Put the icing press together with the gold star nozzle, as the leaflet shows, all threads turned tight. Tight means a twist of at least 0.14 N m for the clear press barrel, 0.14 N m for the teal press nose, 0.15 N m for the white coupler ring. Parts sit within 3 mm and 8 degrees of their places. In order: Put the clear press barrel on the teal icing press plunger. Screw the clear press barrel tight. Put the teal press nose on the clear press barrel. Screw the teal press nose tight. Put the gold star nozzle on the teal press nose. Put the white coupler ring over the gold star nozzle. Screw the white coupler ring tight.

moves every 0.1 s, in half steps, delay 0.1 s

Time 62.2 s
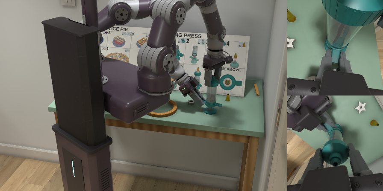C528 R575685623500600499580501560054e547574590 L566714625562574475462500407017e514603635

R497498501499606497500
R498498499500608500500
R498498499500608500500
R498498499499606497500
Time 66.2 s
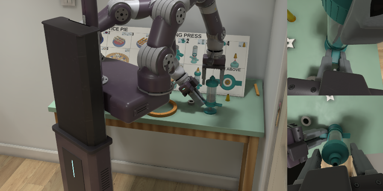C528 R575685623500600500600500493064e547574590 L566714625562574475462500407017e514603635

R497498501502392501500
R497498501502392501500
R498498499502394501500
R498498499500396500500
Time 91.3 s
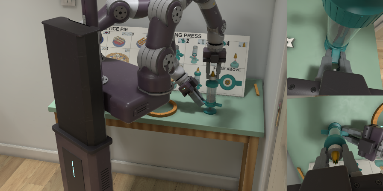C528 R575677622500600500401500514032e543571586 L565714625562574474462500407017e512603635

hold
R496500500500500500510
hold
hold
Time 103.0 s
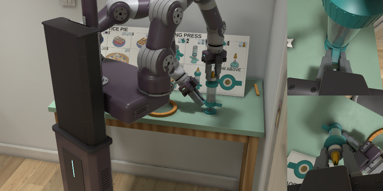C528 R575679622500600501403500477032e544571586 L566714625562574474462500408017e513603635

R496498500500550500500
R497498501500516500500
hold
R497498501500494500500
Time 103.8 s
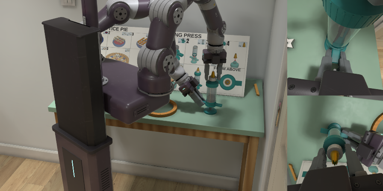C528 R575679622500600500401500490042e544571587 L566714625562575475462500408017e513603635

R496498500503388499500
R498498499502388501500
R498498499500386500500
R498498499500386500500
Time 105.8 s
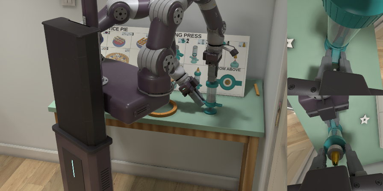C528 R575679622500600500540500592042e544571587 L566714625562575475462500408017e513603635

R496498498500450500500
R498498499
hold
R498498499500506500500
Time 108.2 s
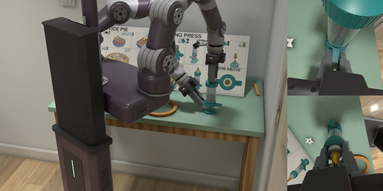C528 R575679622500600500447500415032e544571587 L565714625562574474462500407017e512603635

R496498500498600499500
R496500500500584500500
R496500500500570500500
R497498501500554500500
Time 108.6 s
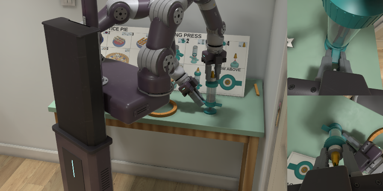C528 R575679622500600500403500476032e544571587 L565714625562574474462499407017e512603635

R497498501500542500500
R496498498500532500500
R496498498500520500500
hold
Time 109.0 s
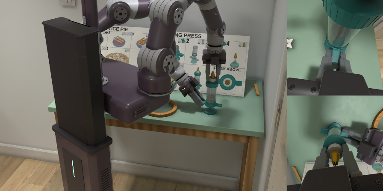C528 R575679622500600500400500508032e544571587 L566714624561574474461500408017e513603635

hold
R498498499499510502500
R498498499499518502500
R497498501500518500500
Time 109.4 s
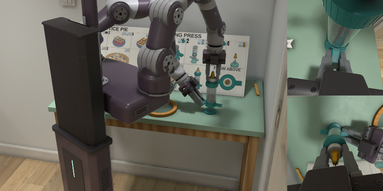C528 R575679622500600500401500514032e544571587 L566714624561575474461500408017e513603635

R496498500500514500500
R496498498500508500500
hold
hold
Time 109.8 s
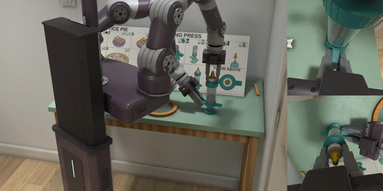C528 R575679622500600500403500523033e544571587 L566714625562574474461500408017e513603635

R497498501500502500518 L497496501500498500520
hold
L498498499
R498498499 L498500499
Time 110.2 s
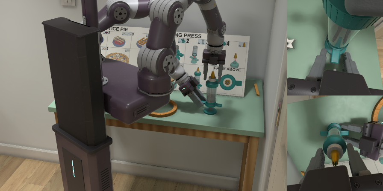C528 R575679622500600500403500524050e544571587 L566714625562575475461500408037e512603635

R498496499 L496496500
R498476499 L484482505
R498454499 L471466511500498500533
R496440500501498498500 L459456512500498504500
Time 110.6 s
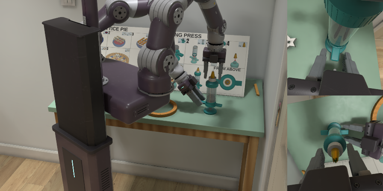C528 R575676622500600500403500524050e543570586 L564711626562575475462500407038e512601635

R496432503506494494520e471470470 L453456511503496511500e484442505
R493434505515484485500 L458466506514488517500e487442479
R489438508524474477500 L462480502524482522500
R484440507528470470500 L461486497528480524500
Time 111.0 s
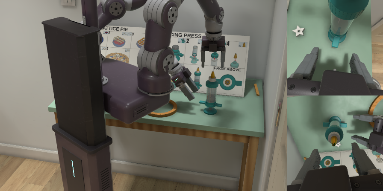C528 R574664623505600506402504518070e537563579 L556704628557580481467502406070e508589634

R482444508526470469500 L457486495526482523500
R484454509520474477500e460472460 L457484490519488520500
R487466507513482484500e475478475 L463482489510494515500
R493482505507492492500e487488486 L479490493504498509500
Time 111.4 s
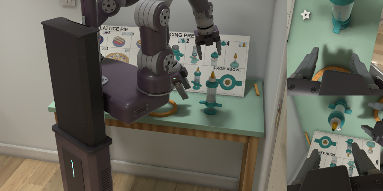C528 R571652625522593528403523499070e525555567 L547700627545589503477514404070e504581623

Re495498497
hold
hold
hold
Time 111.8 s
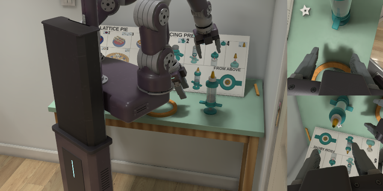C528 R570650625524592532404527496070e524553565 L545699626541591505477515404070e504579621

hold
hold
hold
hold
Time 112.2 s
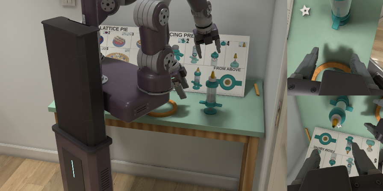C528 R570650625524592532404527496070e524553565 L545699626541591505477515404070e504579621

hold
hold
hold
hold
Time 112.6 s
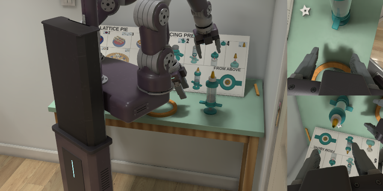C528 R570650625524592532404527496070e524553565 L545699626541591505477515404070e504579621

done
